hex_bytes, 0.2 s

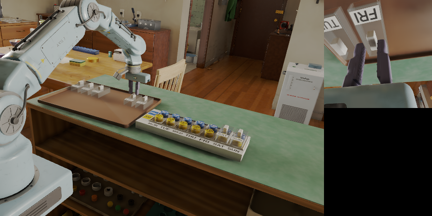R -99 410 1127, 0 100 0, -91 0 41, 20. Base. Camera 469, 3 39 92, 100 -8 0

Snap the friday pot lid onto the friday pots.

8007EB8918008027F2B91800800800
